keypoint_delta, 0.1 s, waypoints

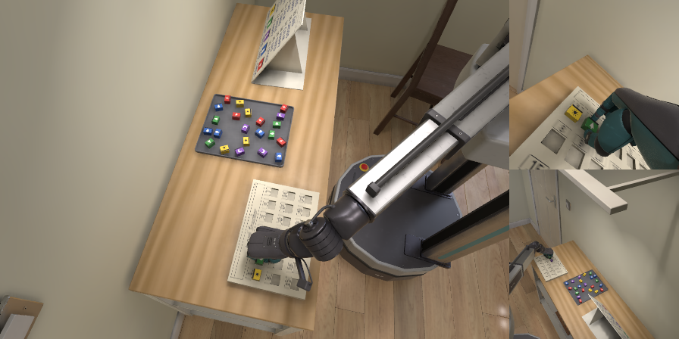R 28 819 196, -1 100 1, -98 -1 19, 1, tips 16 35 121, 15 68 122, 7 33 70, -8 28 64, -18 30 56. Base. Camera 855, 1 87 49, 100 -1 0

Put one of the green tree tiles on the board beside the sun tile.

R500500500505500499496500501t500500500i500501500m500500500r501500500l501500500 B499500500
